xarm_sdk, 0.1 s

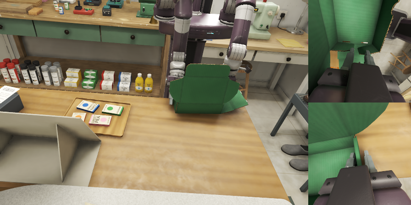R 547 -122 848, 69 -1 -73, 6 -100 7, 29. L 498 95 891, -11 0 -99, -99 -1 11, 34. Base. Camera 1343 -243 1473, -78 2 -62, -3 100 7
right.set_servo_cartesian([547.4, -121.9, 847.7, 174.9, -43.2, 6.8])
right.set_gripper_position(263)
left.set_servo_cartesian([498.5, 94.9, 890.5, 173.6, -0.2, -89.5])
left.set_gripper_position(304)
base.move(0.0, 0.0, 0.0)

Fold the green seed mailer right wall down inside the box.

right.set_servo_cartesian([548.3, -123.6, 843.3, 174.7, -45.1, 6.5])
left.set_servo_cartesian([498.2, 94.8, 886.1, 173.6, -0.2, -89.4])
left.set_gripper_position(313)
